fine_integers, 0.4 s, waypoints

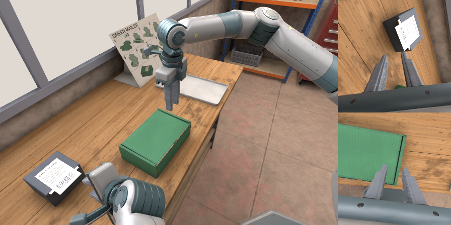R 683 -91 144, -1 0 -100, -11 -99 0, 34. L 754 280 107, 75 -15 -64, 59 -29 76, 30. Base. Camera 451 428 606, 32 -68 -66, -91 -43 0
68349,-9109,14404,31335,-1676,-121,3391,75378,28021,10651,19772,13609,7851,3032,0,0,0

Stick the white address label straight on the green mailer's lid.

70759,-10116,14487,31324,-1926,11,3391,79315,29384,9509,15280,14267,9637,3032,-3,-2,3
